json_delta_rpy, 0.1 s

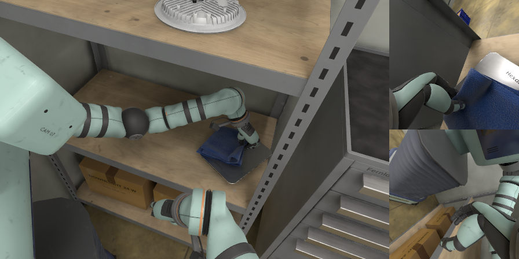R 418 -21 154, 29 19 -94, -74 67 -9, 41, tips 12 13 104, 18 66 105, 3 66 106. L 751 146 70, 17 20 -96, -49 87 10, 3, tips 15 -26 105, 18 -42 106, 7 -41 107. Camera 325 -264 752, 32 59 -74, 91 -42 6

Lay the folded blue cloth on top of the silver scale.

{"left": {"position": {"x": 5.2, "y": -9.3, "z": -3.0}, "rotation": {"roll": -0.1, "pitch": -0.2, "yaw": -0.2}, "grip": 0.00}}
